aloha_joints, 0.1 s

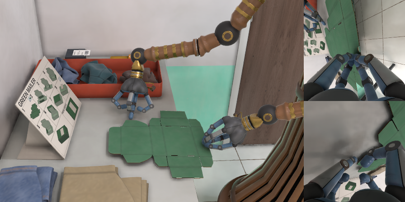R joints -3 26 18 52 25 -75 -96, 743 -171 21, 16 51 -85, 20 82 53, 15, tips 0 0 179, 34 0 132, 0 34 132, -34 0 132. L joints 0 -33 -18 98 -26 -15 62, 423 37 17, 76 -21 -61, -61 -56 -56, 0, tips 0 8 179, 9 -1 179, 0 -10 180, -9 -1 179. Torso joints 588. Base. Camera 780 1220 976, -8 -84 -53, -100 8 2
[-0.005, -0.582, -0.321, 1.717, -0.459, -0.262, 1.090, 0.00, 0.000, 0.008, 0.179, 0.009, -0.001, 0.179, 0.000, -0.010, 0.180, -0.009, -0.001, 0.179, -0.052, 0.448, 0.313, 0.901, 0.442, -1.306, -1.671, 0.07, 0.000, 0.000, 0.179, 0.034, 0.000, 0.132, 0.000, 0.034, 0.132, -0.034, 0.000, 0.132, 0.588, 0.000, 0.000, 0.000]

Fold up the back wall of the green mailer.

[-0.001, -0.578, -0.324, 1.706, -0.460, -0.258, 1.091, 0.00, 0.000, -0.017, 0.162, -0.027, 0.000, 0.152, 0.000, 0.027, 0.152, 0.026, 0.000, 0.152, -0.068, 0.445, 0.310, 0.905, 0.444, -1.298, -1.655, 0.08, 0.000, 0.000, 0.179, 0.034, 0.000, 0.132, 0.000, 0.034, 0.132, -0.035, 0.000, 0.132, 0.588, 0.000, 0.000, 0.000]
